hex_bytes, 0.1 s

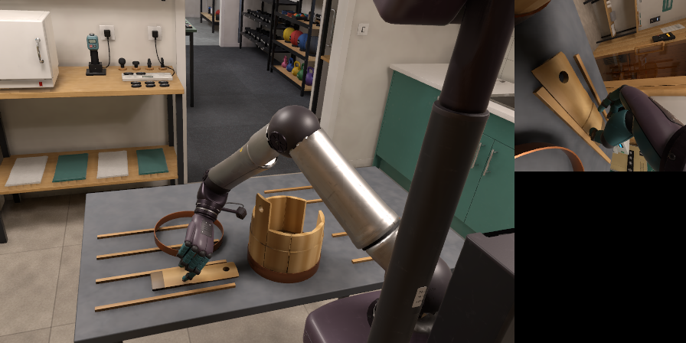R -132 700 779, -55 82 -19, 31 -1 -95, 21, tips 15 22 124, 16 72 125, 6 43 74, -10 41 66, -22 39 60. Base. Camera 729, 3 47 88, 100 -7 0

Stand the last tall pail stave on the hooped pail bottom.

803801805800800800C77800800800800800800800800800800800800800800800800800800
